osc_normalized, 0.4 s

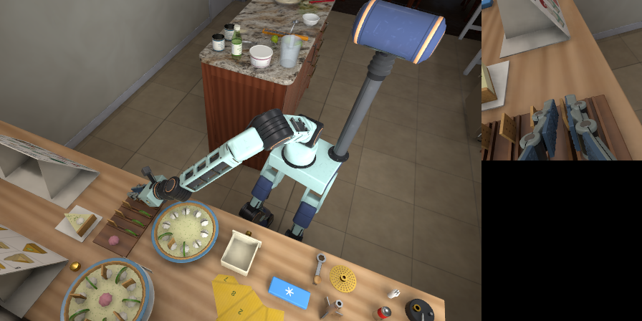R 584 -406 68, 18 -78 -60, -97 -23 1, 14. Base. Camera 806 234 979, -51 -35 -78, -60 80 3

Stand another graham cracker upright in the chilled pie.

[0.000, -0.002, -0.072, 0.000, 0.000, 0.000, 0.80, 0.000, 0.000, 0.000]
